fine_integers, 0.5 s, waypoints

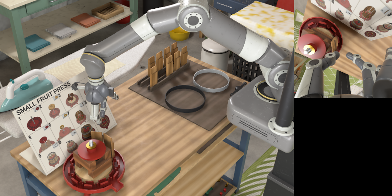R 566 429 221, 1 -2 -100, 50 -87 2, 19, tips 0 -22 176, 30 124 158, 0 20 178, -30 122 160. Base. Camera -435 1197 1266, 55 -57 -61, -72 -69 0
56609,42899,22078,30166,8050,14,1920,0,-2239,17595,3034,12386,15753,0,2011,17810,-3034,12160,15983,0,0,0

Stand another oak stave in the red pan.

62208,23890,21178,31073,-1323,-85,2258,0,-2374,17596,3034,12465,15668,0,2251,17809,-3034,12458,15698,-1,1,0
